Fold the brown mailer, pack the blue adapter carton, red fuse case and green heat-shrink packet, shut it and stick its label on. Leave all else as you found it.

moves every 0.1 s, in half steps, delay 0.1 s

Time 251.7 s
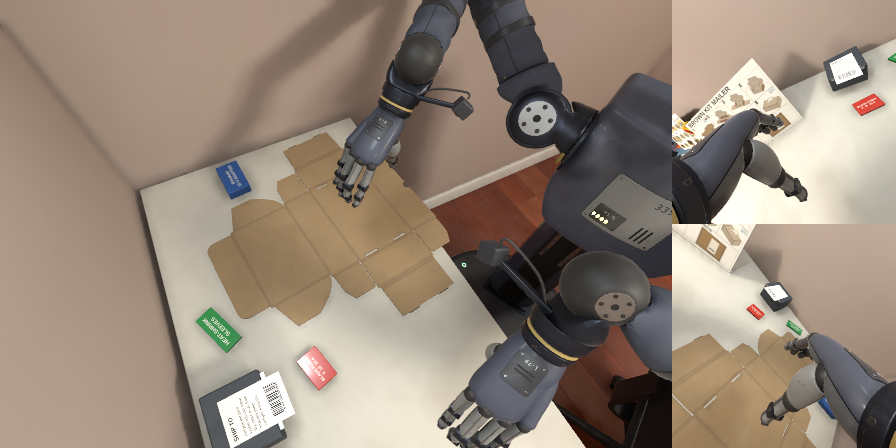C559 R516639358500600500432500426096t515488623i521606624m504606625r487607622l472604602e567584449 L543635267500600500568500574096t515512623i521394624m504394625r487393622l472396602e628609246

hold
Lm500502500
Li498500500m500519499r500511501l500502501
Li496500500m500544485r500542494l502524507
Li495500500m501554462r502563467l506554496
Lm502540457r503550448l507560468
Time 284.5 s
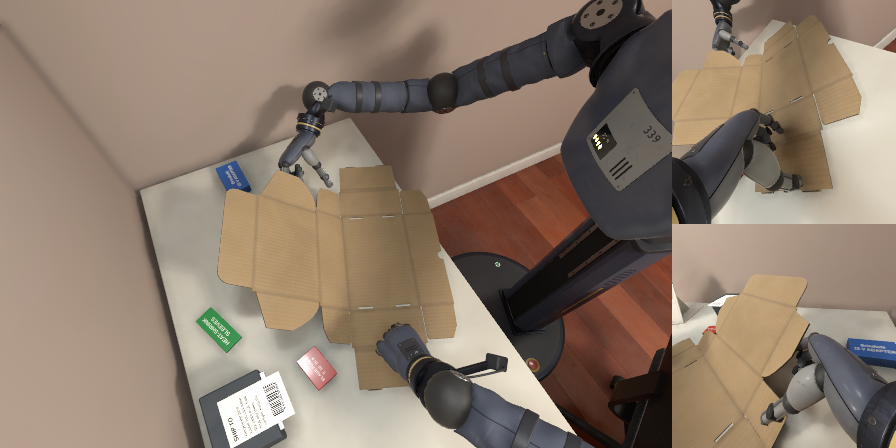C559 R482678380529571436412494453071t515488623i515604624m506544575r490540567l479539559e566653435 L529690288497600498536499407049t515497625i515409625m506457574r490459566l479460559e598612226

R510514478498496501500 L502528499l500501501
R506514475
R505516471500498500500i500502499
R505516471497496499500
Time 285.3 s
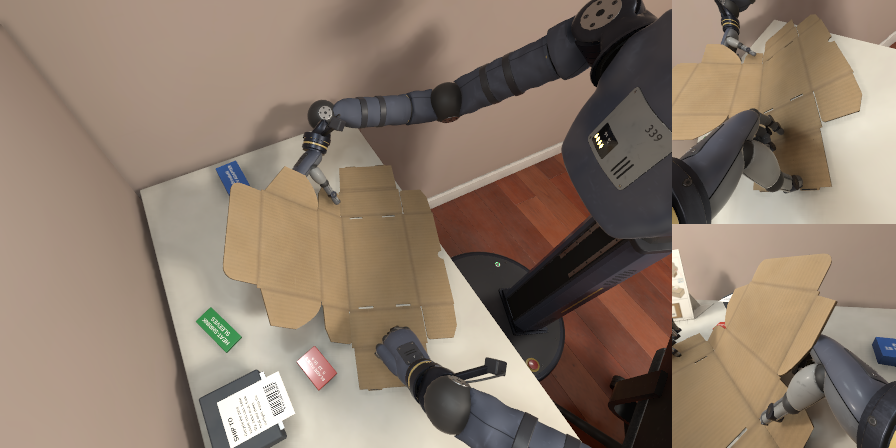C559 R488681371530572437416489447071t515488623i515604624m506544575r490540567l479539559e569657432 L529690288496600499536501407049t515497624i515411626m506457574r490460566l478461560e599613226

R562462509508478529500
R560470510509478527500 Li500497499
R558482508510478524500 Li500496499
R553490508513476525500i500502499
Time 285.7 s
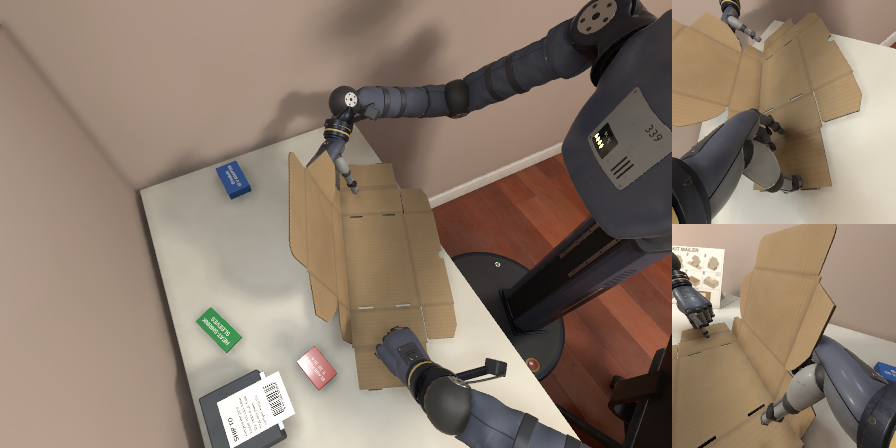C559 R502674373523582447430476433071t515488623i515605624m506544575r490540567l479539559e578661441 L529690288496600499536501407049t515497624i515410625m506457574r490460566l478461560e598613226

R551494506516476522500
R547500503521480518500
R545504502527482516500 Li499496500
R543508503528482516500i501504499
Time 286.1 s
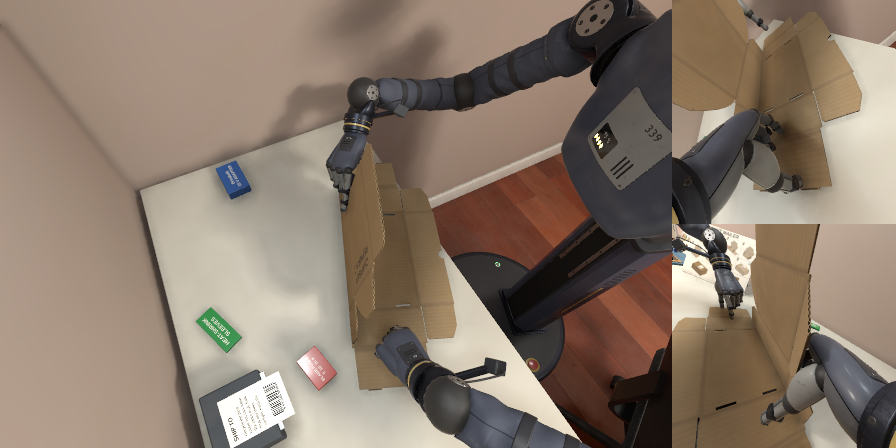C559 R512673375517591461443476421071t515488623i515603624m506544575r490540567l479539559e582661446 L529690288496600499536500407049t515497624i515410625m506457574r490460566l478461560e598613226

R540514501530482513500i501504499 Li499495500
R538520500532484513500i502504499
R540530499533488512500 Lt503499501
R542540499532490508500i502499501
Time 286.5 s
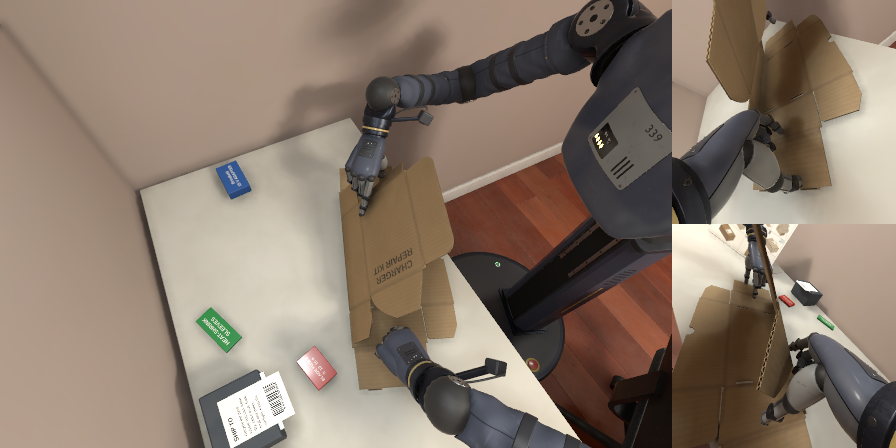C559 R523677377508599488456492411073t515488623i515609622m506544575r490540567l479539559e584659452 L529690288496600499536501407049t514497624i515410625m506457574r490460566l478461560e598613226

R532542500525494506500i502498501
R521544499516498503500i504494503 Li500495500
R512542498511498496500i507489506
R508538497i508485508 Lt502500500i500497500
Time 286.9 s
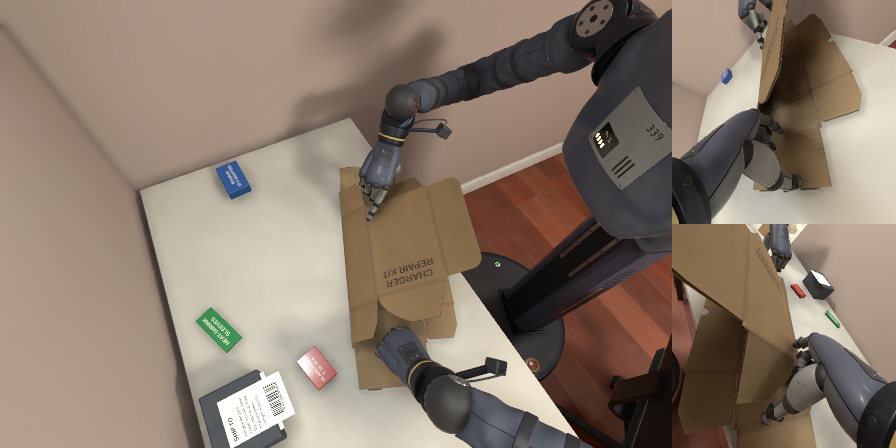C559 R527681378501600497457498410077t515488623i510617617m506544575r490540567l479539559e586659454 L529690288496600499536500407048t514497625i515410626m506457574r490460566l478461560e598613226

Ri509482508 Lt502496500i501504500m500500499r500500499l501500499
Ri510481509 Lt502489500i501511500m500500497r500500497l501500497
R502528499510496491500i510479509 Lt501483500i501517500
Ri510477509 Lt501486500i501512500m500500497r500500497l501500497
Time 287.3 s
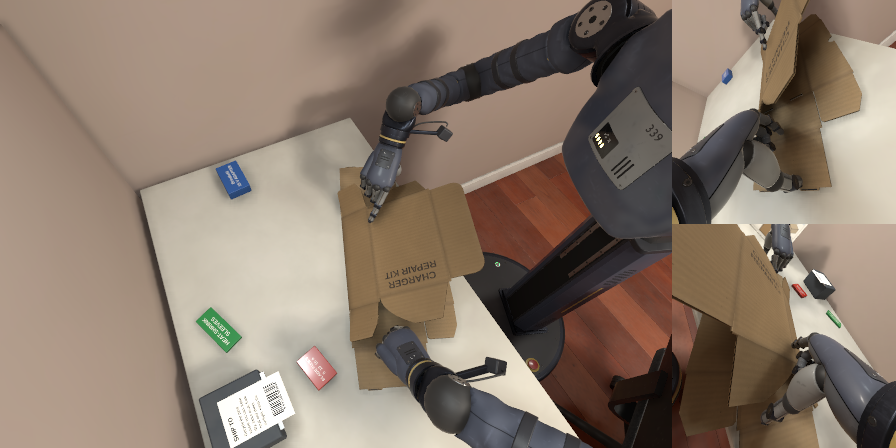C559 R527681378500600496457497410076t515488623i512614619m506544575r490540567l479539559e587660454 L529690288496600499536500407046t514496625i515412625m506456571r490460564l479461557e598613226

Ri510476509 Lt501492500i501508500m500500497r500500497l501499497
Ri509475509 Lt502496500i501505500m500500497r500500497
Ri509475508 Lt501498500i500503500m500500497r500500497l500499498
Ri508474508 Lt501500500i500502500r500499498
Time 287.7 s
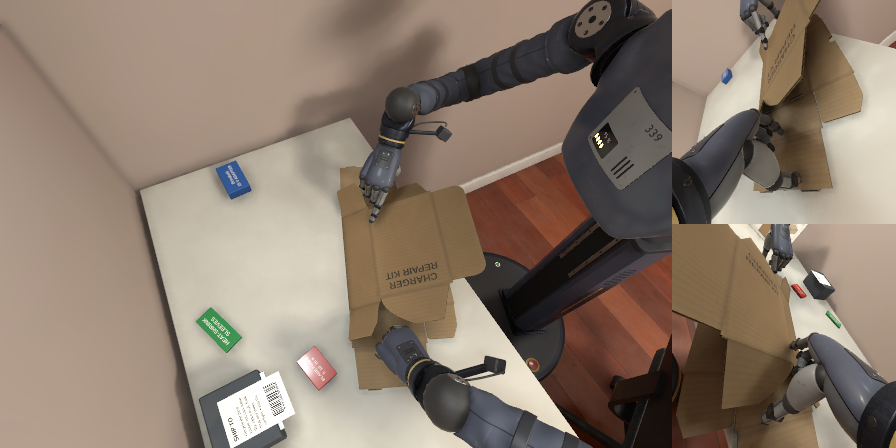C559 R527681377501600496457496410074t515488623i515611622m506544575r490540567l479539559e587660454 L529690288496600498536500407043t514492624i515412625m506456568r490460560l479460554e598613226

Ri507474507 Lt501502500i500501500r499498500
R501522504510496491500i506474507 Li500500501m500500502r499499501l500500502
R482496510502496487500i505474506 Lt501503500m500500503r500500502
R457466516493496485500i504475506 Li500500501m500500503r500500503l500501503
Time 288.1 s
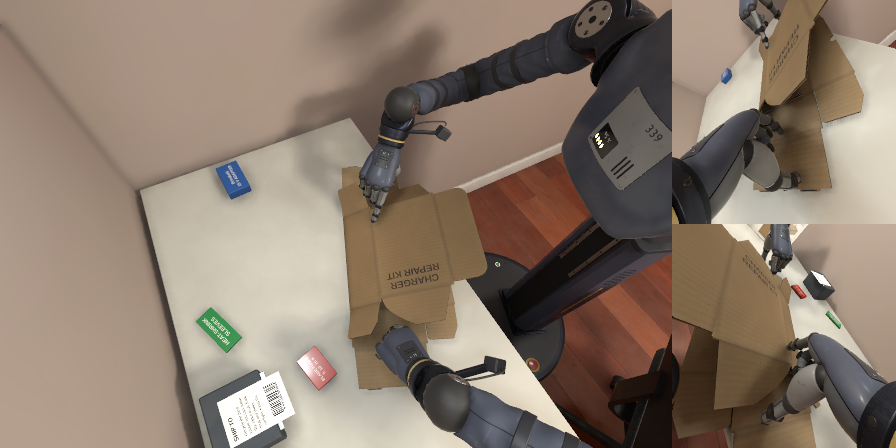C559 R526680378503600494457496410069t515488623i521601626m506544575r490540567l479539559e586659454 L529690288496600499536500407043t513492624i515411625m506457569r490459561l479460555e598613226

R426456518482500485500i502482503 Lm500500502
R411460517473502488500i501495501 Lm500500502r500500502
R411476530474504492500i500504500 Lt502504500i500499500m500500502l500500501
R419488548483504493500i499509499 L503524495r500500501
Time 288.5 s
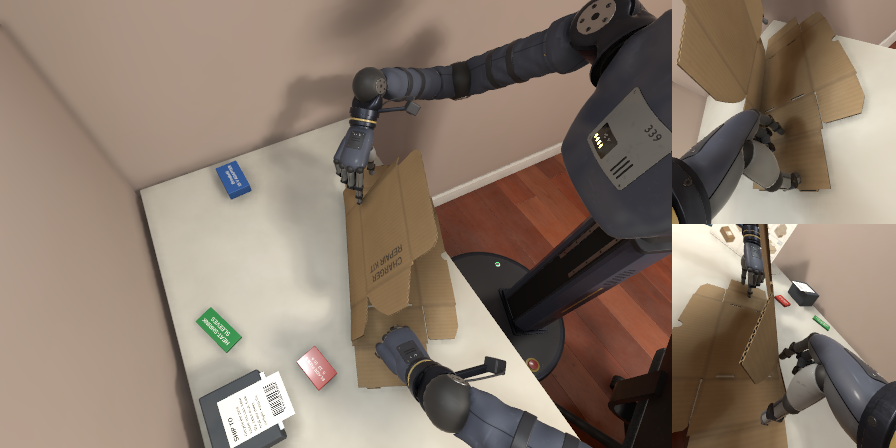C559 R510672382512597477456484412062t515488623i522586629m506544575r490540567l479539559e577655451 L529690288496600499536501407044t514492624i515411626m506457571r490459564l478461557e598613226

R437492565494504496500i496514497 L503498495m500500501
R456492578504504501500i495516496 L504472501496498499500r500500501l501500501
R476488588511504503500i495512496 L511462528492494509500t500502500i500499500m500500502r500500502l500500502
R494486589516504503500 L523468549490490516500i500499500l500500502
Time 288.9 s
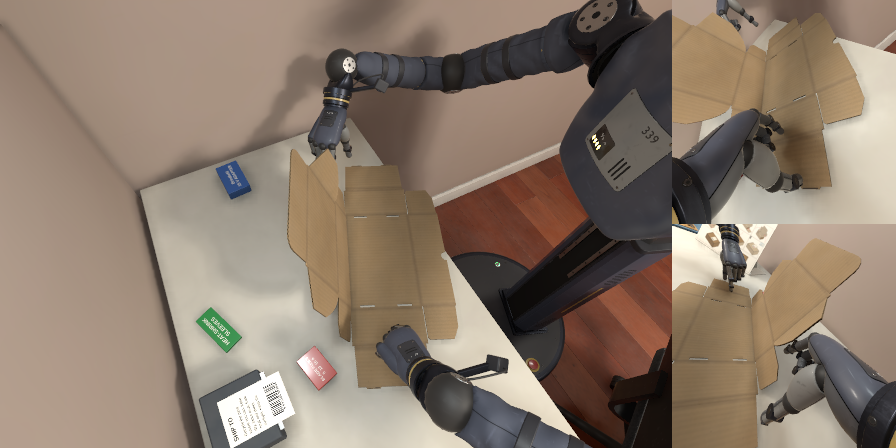C559 R499670399512597478453486413070t515488623i517602625m506544575r490540567l479539559e574649454 L530686290495600496538498407048t515496624i515410625m506457573r490459565l479461559e600611225

R500490557i498504499 L518482541496492512500
R500498519504500501500 L505494515
hold
hold
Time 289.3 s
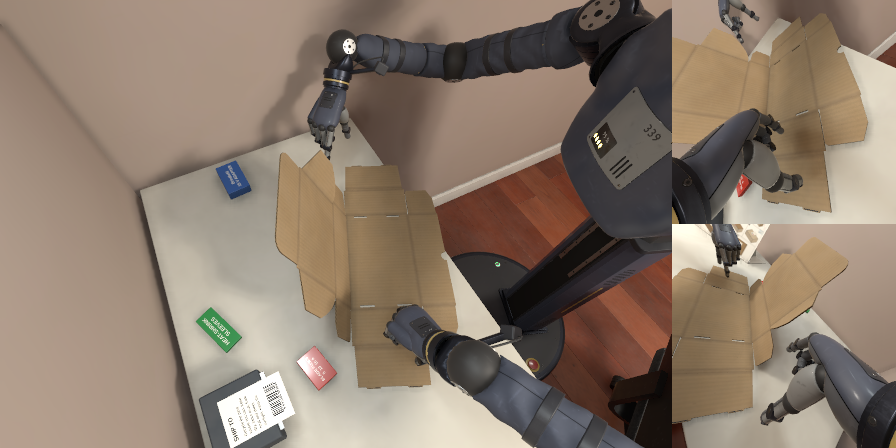C559 R499669406511598482453489413071t515488623i515605624m506544575r490540567l479539559e575647458 L532683295489599494541498409049t515497624i515409625m506457574r490459566l478461560e600609224

hold
hold
R503500501
R504500501 L501502502
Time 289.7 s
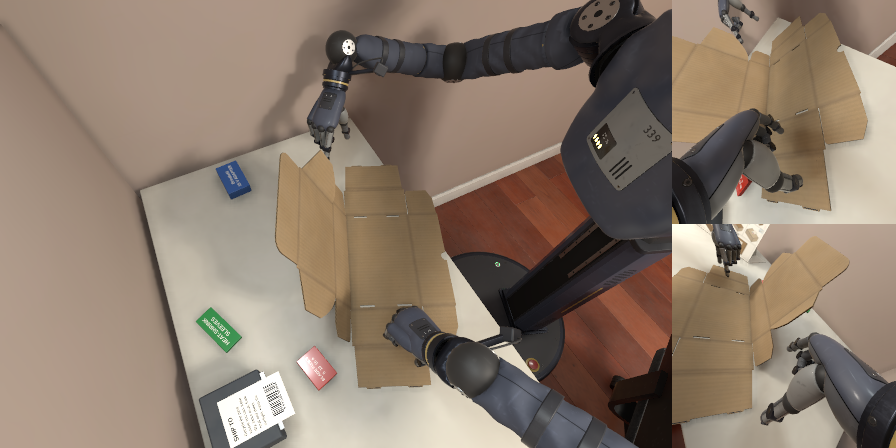C559 R499668406511598482453490413072t515488623i515606623m506544575r490540567l479539559e575647458 L532683295489599494541498409049t515497624i515409625m506457574r490459566l478461560e600609224

R506498500 L501502502
hold
hold
hold
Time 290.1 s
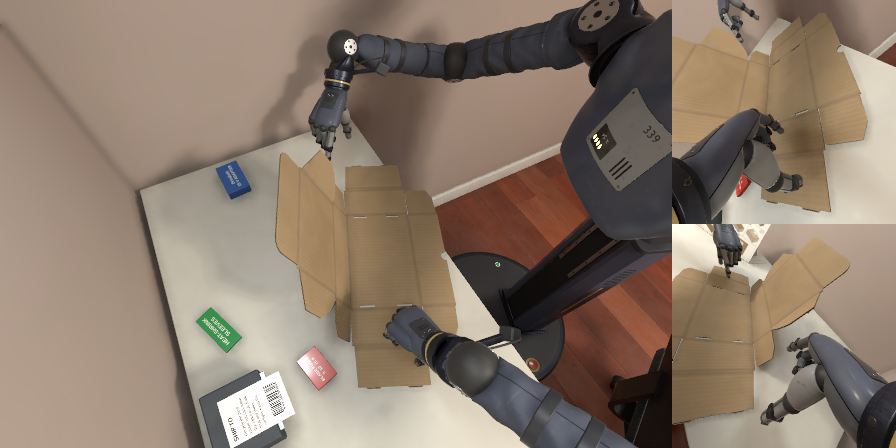C559 R500668406511598482453490413072t515488623i515606623m506544575r490540567l479539559e576647458 L532683295490599494541499409049t515497624i515409625m506457574r490459566l478461560e600610224

hold
hold
hold
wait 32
R492502488493512492500 L486516471503510491500
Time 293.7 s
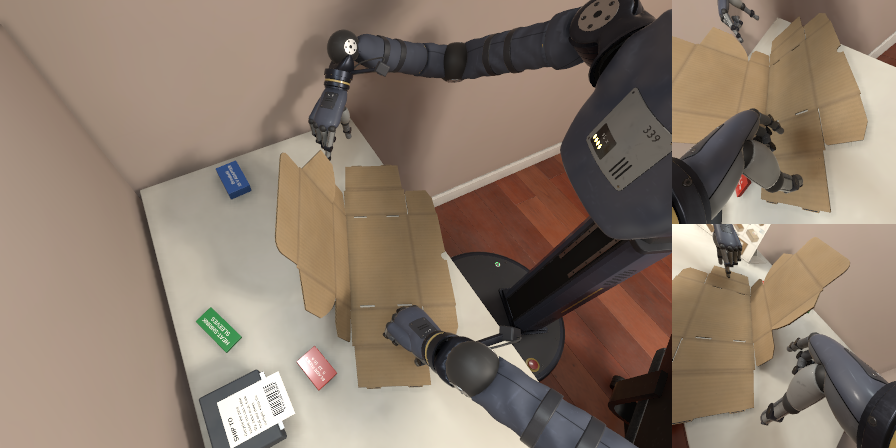C559 R500668406511598482453490413072t515488623i515606623m506544575r490540567l479539559e576647458 L532684295490599494541499409049t515497624i515409625m506457574r490459566l478461560e600610224

R484502476489524485500 L474532446505518484500
R481502468487528481500 L479534461506514487500
R484502470487528479500 L493528485e491506505
R487502473487528481500 L502526499
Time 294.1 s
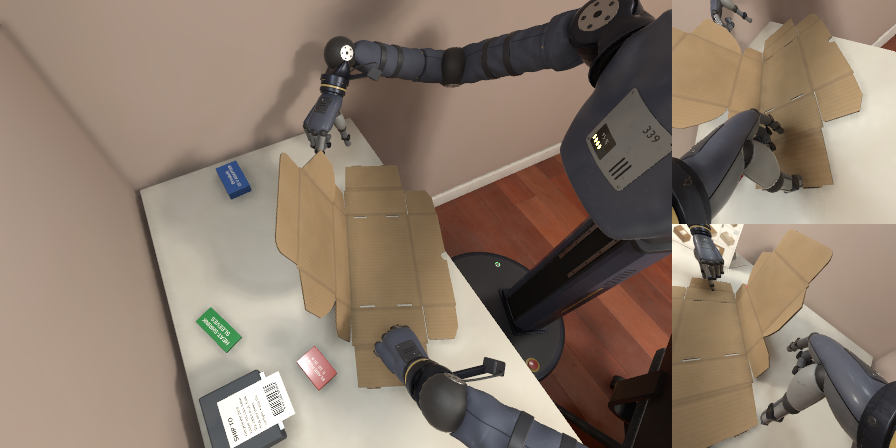C559 R497669400520593470435490425072t515488623i515606623m506544575r490540567l479539559e574649454 L529690288498600498532499405049t515497624i515409625m506457574r490459566l478461560e597612226

R487502475487530481500 L503526501
R486506471487530481500 L502528499
R481508468487528479500
R481506468487528479500
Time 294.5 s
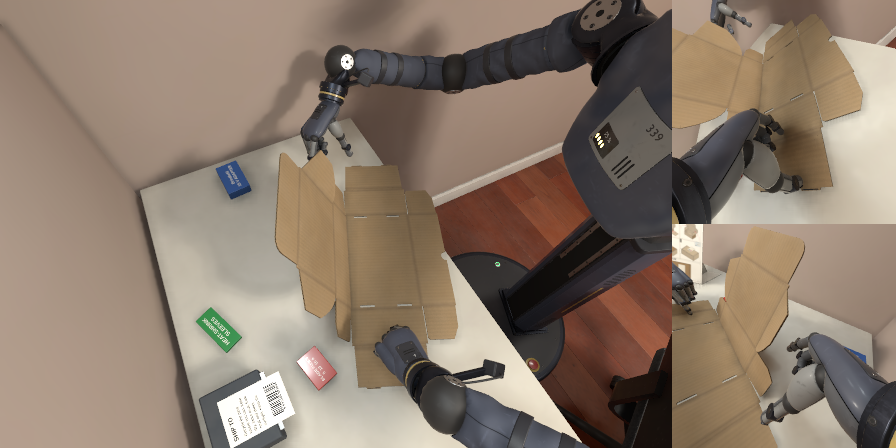C559 R495669393525586456419494442072t515488623i515606623m506544575r490540567l479539559e573652450 L529690288496600499532501405049t515498624i515411625m506457574r490459566l478461560e597613226

R483506468485526482500 Li500497500
R491514453483516487500 Lt500499501
R501524434480506492500
R514526428479496501500 Li500496500
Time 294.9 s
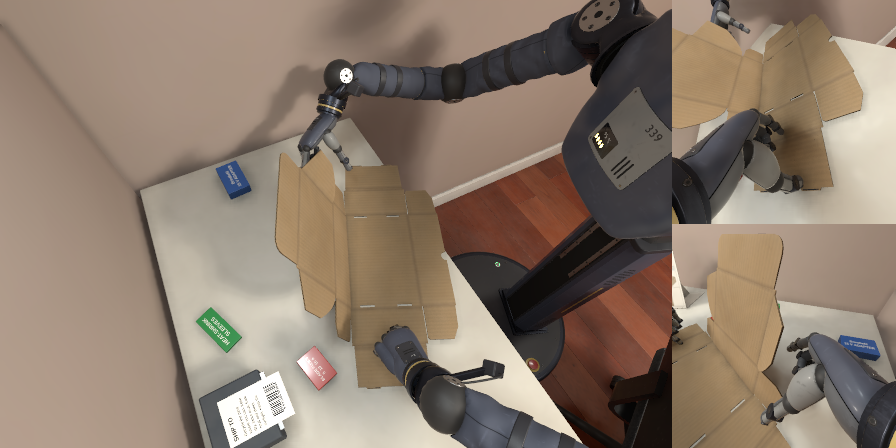C559 R493670385527578444412497453072t515488623i515606623m506544575r490540567l479539559e574654447 L529690288496600499532501405049t515498624i515411625m506457574r490459566l478461560e597613226

R525524435481488513500 L503528495t500498500
R525518460490484520500 Li500495500
R521510487501482523500
R528502501508480525500 Li500495500
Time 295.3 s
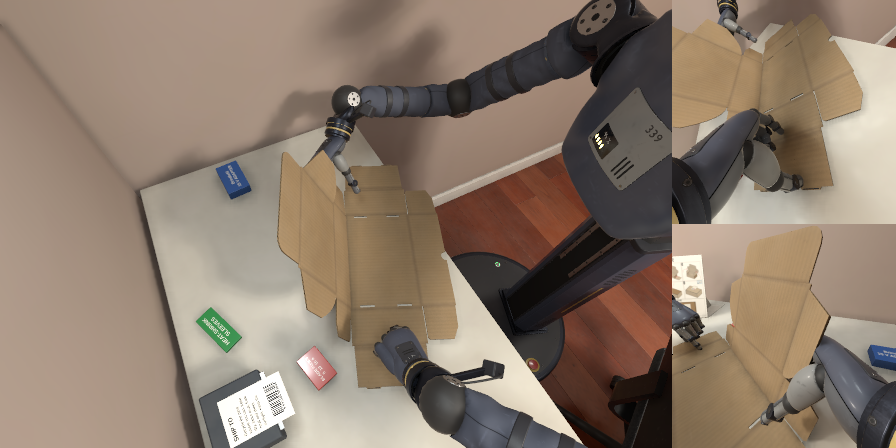C559 R500674373524576439419481444072t515488623i515606623m506544575r490540567l479539559e579662441 L529690288496600499532500405049t515497624i515410625m506457574r490459566l478461560e597613226

R540496506510480524500
R546492506511480522500
R546492506513480519500
R543496503516480518500 Li499494500
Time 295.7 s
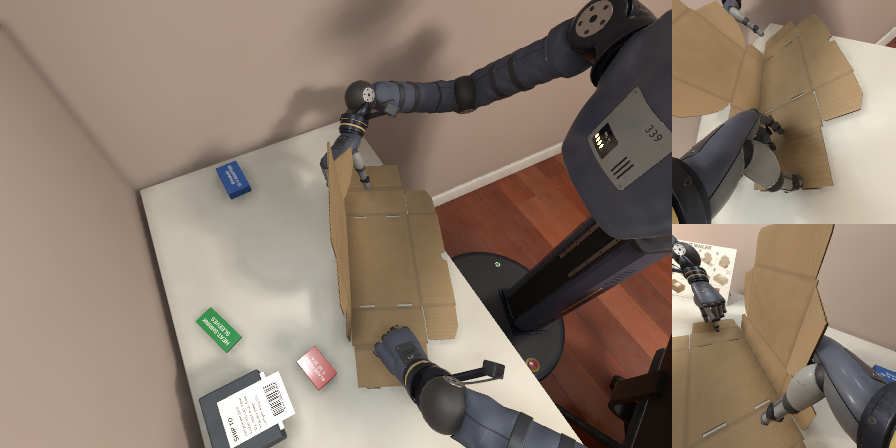C559 R510673375519584450433474431072t515488623i515606623m506544575r490540567l479539559e584662447 L529690288496600499532501405048t515497624i515410626m506457574r490459566l478461560e597613226

R539502502522482516500 Lt499499500
R536504501523484513500
R534504499523486511500i501500500m500500499 Li500494499
R519504500515492506500
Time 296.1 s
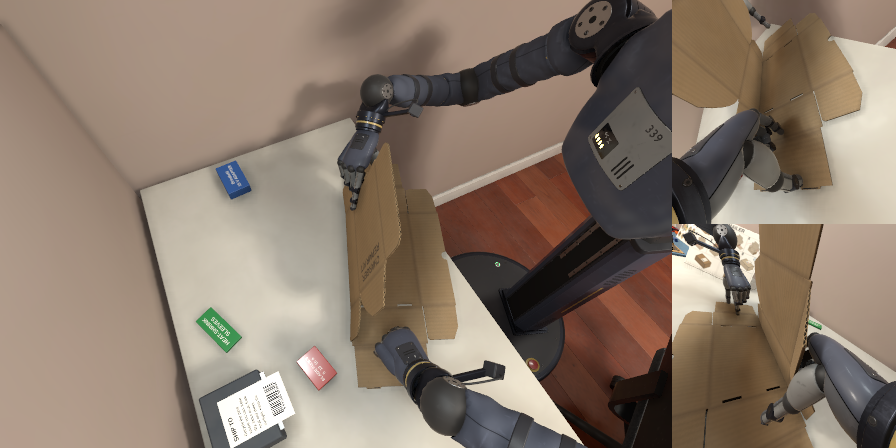C559 R519673377513593467444479420072t515488623i515606623m506544575r490540567l479539559e586661452 L529690288496600500532501405048t515497624i515410626m506457574r490459566l478461560e597613226

Ri501499501
Li500493499
hold
Ri501498500
Ri501498500 Lt500500501
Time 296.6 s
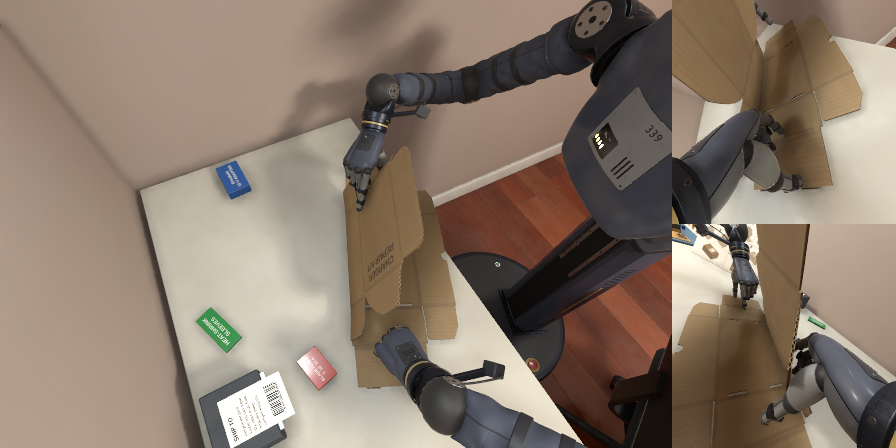C559 R520673377513594469445480419072t515488623i515606623m506544574r490540567l479539559e586660453 L529690288496600499532501405048t515497624i515410626m506457574r490459566l478461560e597613226

R493504498i501497501
R491504497i501496501 Lt500501500i500493499
R491504497i500495502
R492504496i500495502
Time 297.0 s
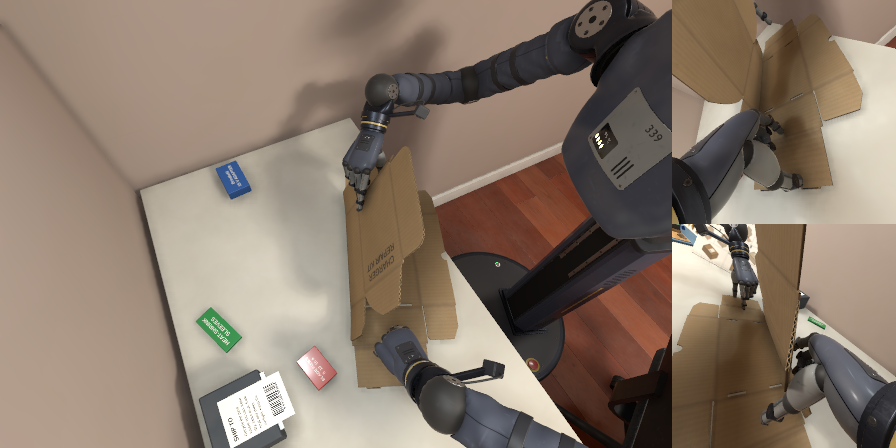C559 R519673377513594468445480419071t515488623i516603624m506544574r490540567l479539559e586660452 L529690288496600499532500405048t515496625i515410625m506457574r490459566l478461560e597613226

Ri500494502
hold
hold
Li500492499
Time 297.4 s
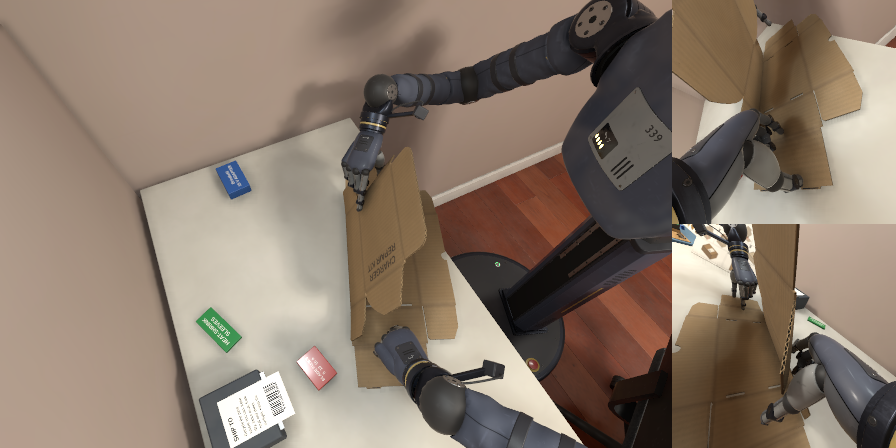C559 R519673376513594468445480419069t515488623i516599625m506544574r490540567l479539559e586660452 L529690288496600499532500405048t515497624i515410625m506457574r490459566l478461560e597613226

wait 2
Lt500502500
Ri500498500
hold
Lt501502500
Ri500498501
Ri500497501
Li499492499
Lt501503500i499491499
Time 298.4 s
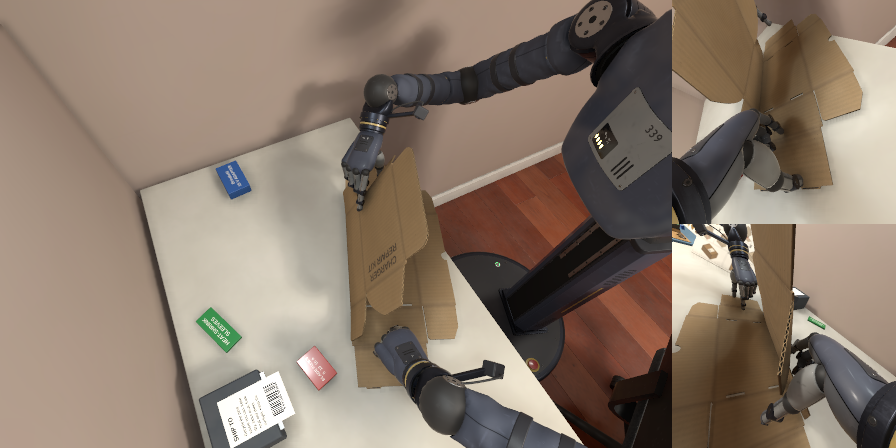C559 R519673376513594469445480419068t515488623i515598626m506544574r490540567l479539559e586660452 L529690288496600499532500405048t515497624i515410625m506457574r490459566l478461560e597613226

hold
Lt502503500
hold
Li500499500
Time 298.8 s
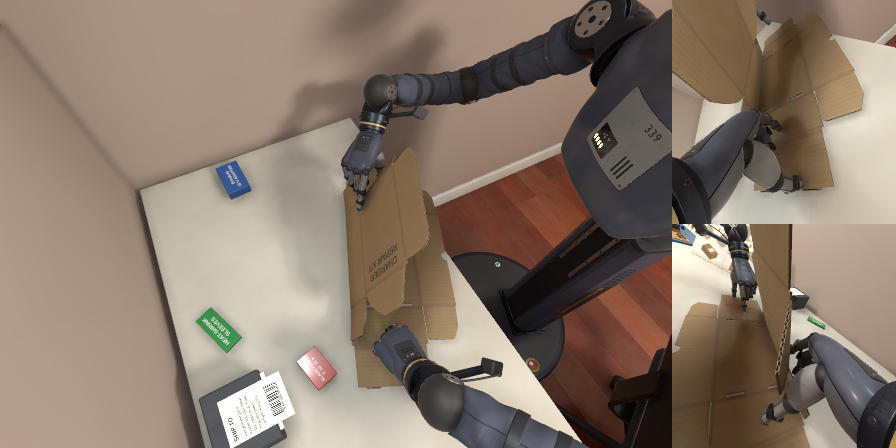C559 R519674377513594468445480419068t515488623i515597626m506544574r490540567l479539559e586660452 L528690288496600498532499405054t516498624i514403625m506457574r490459566l478461560e597613227

Lt502501500i500501500
Li501502500
Ri500499500 Lt502501500i501503500
Li501505501
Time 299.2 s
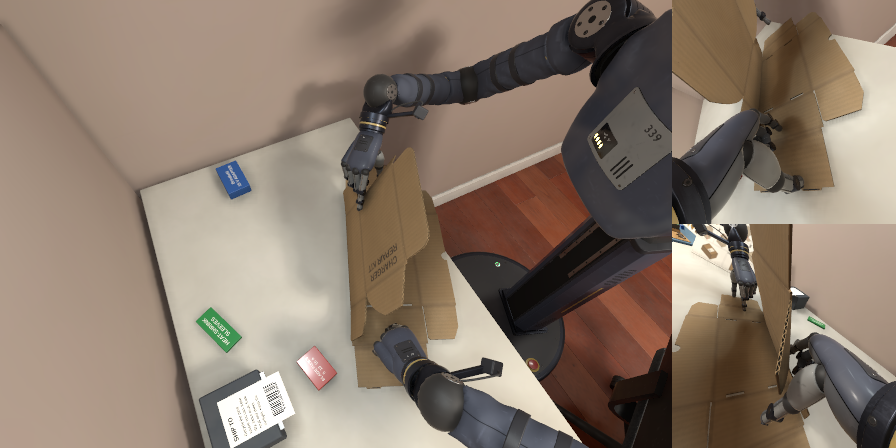C559 R519674377513594468445480419068t515488623i515597626m506544574r490540567l479539559e586660452 L528690288496600498532499405054t516499624i515403624m506457574r490459566l478461560e596613227

Lt502500500i501506501
Li500507501
Lt501499501i501508502
Lt501498501i501509502
Li501510502
Li501510501
Ri501498501 Lt501497501i501511501
Lt501496501i501512501
Li501513501
Lt501495500i502514501
Ri500499500 Lt501494500
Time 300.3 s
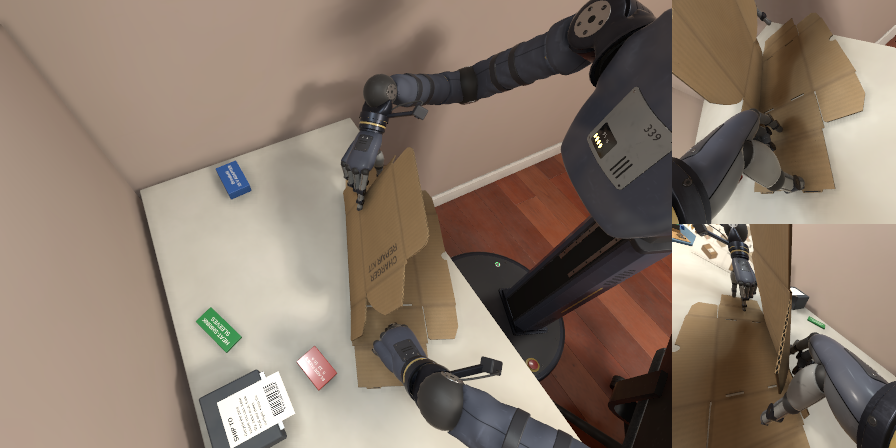C559 R518674377513594468445480419067t515488623i516597626m506544574r490540567l479539559e586660452 L528690289496600498532500405054t516500624i515405625m506457574r490459566l478461560e596613227

Li502515501
Ri500500499 Lt500493500i501516501
Lt500492500i501517501
Ri500501500
Ri500500501 Lt500491501i502518501
Ri501498501 Lt500491501i502519501
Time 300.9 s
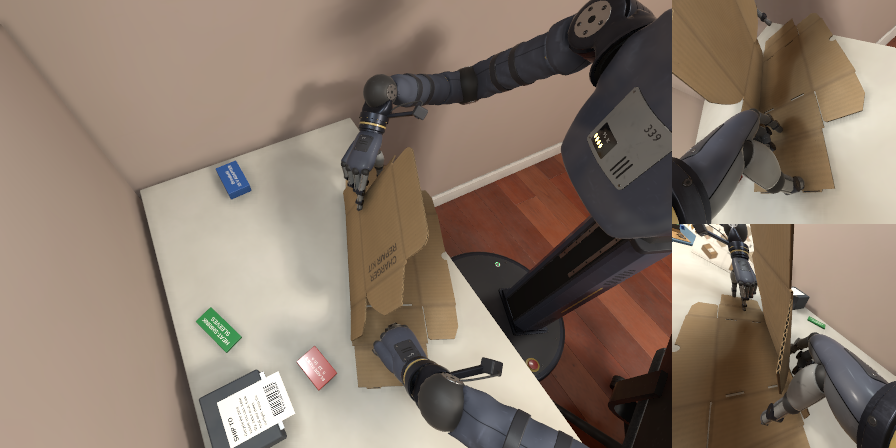C559 R519674377513594469445480419068t515488623i515599625m506544574r490540567l479539559e586660452 L528690289496600499532500405054t516500624i514406625m506457574r490459566l478461560e597613227

Lt500490501i502519501
Li502519501
Ri500499500 Lt500489501i502520501
hold
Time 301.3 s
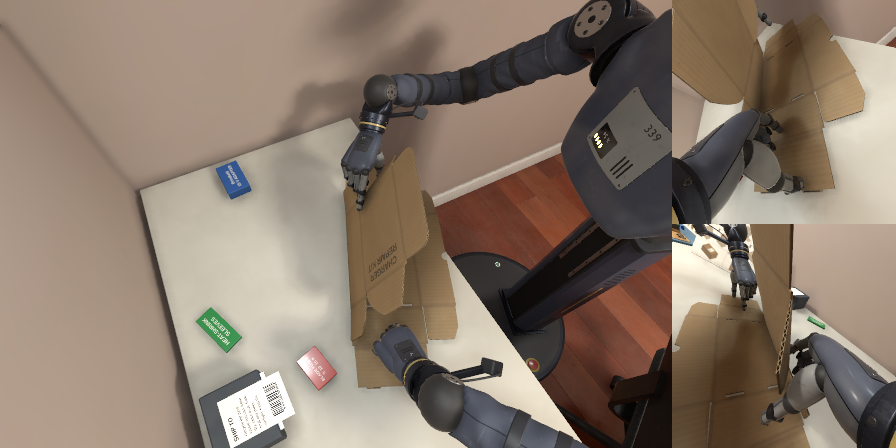C559 R519674376513594468445480419068t515488623i516598626m506544574r490540567l479539559e586660452 L528690289496600499532500405052t516499624i515409625m506457574r490459566l478461560e597613227

Lt500488501
Li502519500
hold
Lt500489501
Ri500498500
Lt500489500
Li502516500
Ri500498501 Lt501489500
Ri501497501
Li502515501
hold
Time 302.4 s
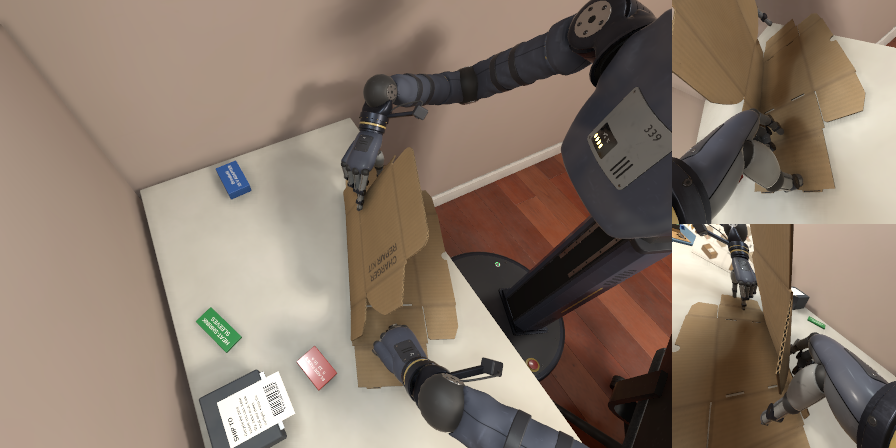C559 R519674377513594468445480419067t515488623i516597626m506544574r490540567l479539559e586660452 L528690289496600499532500405047t516496624i515411625m506457574r490459566l478461560e597613227

Lt501492501
Lt502492500
Lt502493500i502514500
Li502513500
Ri500498501 Lt502494500
Lt502495501i502512500
